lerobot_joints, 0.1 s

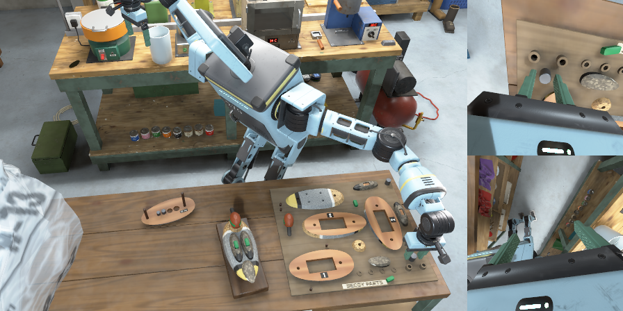R joints 36 130 29 98 -40 114 -153, 308 -392 444, 0 0 -100, 0 -100 0, 110. L joints 119 114 -98 61 92 -84 -6, 111 832 35, 0 0 -100, 75 -66 0, 36. Torso joints 399. Base. Camera 965 854 1221, -46 -49 -74, -72 69 -1
{"right_j1.pos": 35.9, "right_j2.pos": 129.8, "right_j3.pos": 29.2, "right_j4.pos": 97.9, "right_j5.pos": -40.3, "right_j6.pos": 114.1, "right_j7.pos": -153.0, "right_grip.pos": 100, "left_j1.pos": 118.9, "left_j2.pos": 114.3, "left_j3.pos": -97.8, "left_j4.pos": 60.5, "left_j5.pos": 92.4, "left_j6.pos": -84.2, "left_j7.pos": -5.5, "left_grip.pos": 32, "t1.pos": 399.1, "forward.pos": 0.0, "left.pos": 0.0, "turn_left.pos": 0.0}

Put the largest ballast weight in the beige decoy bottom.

{"right_j1.pos": 35.9, "right_j2.pos": 129.8, "right_j3.pos": 29.2, "right_j4.pos": 97.9, "right_j5.pos": -40.3, "right_j6.pos": 114.1, "right_j7.pos": -153.0, "right_grip.pos": 100, "left_j1.pos": 118.9, "left_j2.pos": 114.4, "left_j3.pos": -97.8, "left_j4.pos": 60.6, "left_j5.pos": 92.4, "left_j6.pos": -84.2, "left_j7.pos": -5.5, "left_grip.pos": 13, "t1.pos": 399.1, "forward.pos": 0.0, "left.pos": 0.0, "turn_left.pos": 0.0}
